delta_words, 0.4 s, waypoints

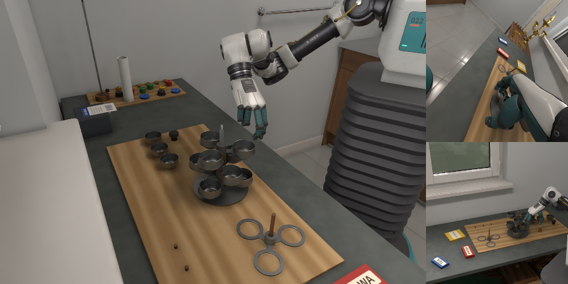R 106 403 731, -3 100 -1, 37 0 -93, 66, tips 15 6 125, 24 86 126, 6 87 125, -10 40 65, -22 39 59. Base. Camera 1320, 0 52 85, 100 0 0

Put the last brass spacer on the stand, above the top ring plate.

R left 61 down 48 away 52 tipaway 2 cw 13 tipright 9 open 1t500500500i500500500m500501500r500500501l500500500 B500500500
